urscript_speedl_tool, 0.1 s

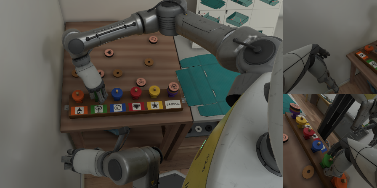R -110 869 516, 0 100 0, 55 0 -83, 48, tips 13 19 134, 25 83 135, 6 83 135, -11 43 71. L -105 791 242, -3 94 35, 100 2 4, 104, tips 9 10 133, 25 -112 135, 6 -113 135, -11 -113 131. Base. Camera 1718, 6 86 51, 100 -7 0

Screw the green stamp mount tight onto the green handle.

speedl(in_tool([0.002, 0.004, 0.001, -0.01, 0.00, 0.28]), a=5) # right
rq_move(159) # right
set_thumb([0.000, 0.000, 0.000]) # right
set_index([0.000, 0.000, 0.000]) # right
set_middle([0.000, 0.000, 0.000]) # right
set_ring([0.000, 0.000, 0.000]) # right
speedl(in_tool([0.000, 0.000, 0.000, 0.00, 0.00, 0.00]), a=5) # left
rq_move(0) # left
set_thumb([0.000, 0.000, 0.000]) # left
set_index([0.000, 0.000, 0.000]) # left
set_middle([0.000, 0.000, 0.000]) # left
set_ring([0.000, 0.000, 0.000]) # left
set_base([0.000, 0.000, 0.00])
